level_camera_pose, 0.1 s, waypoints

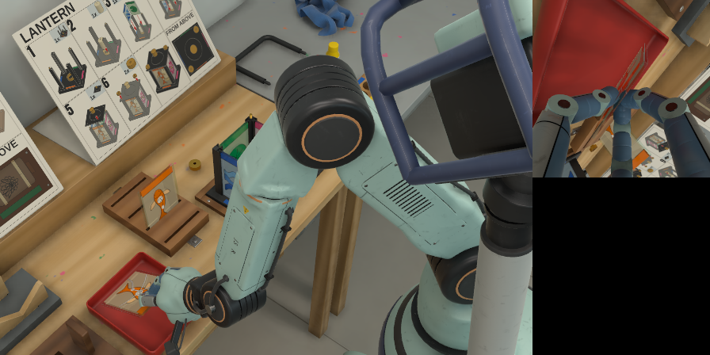R -192 1027 640, -59 68 43, -55 -73 40, 0, tips 0 -11 146, 5 4 145, -5 4 146. Base. Camera 1099, 0 74 67, 100 0 0
R452757410441568543445427540000t500500500i500500500m500500500 B500500500

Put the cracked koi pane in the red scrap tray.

R453758410442570542443429541019t500521488i476485481m524485480
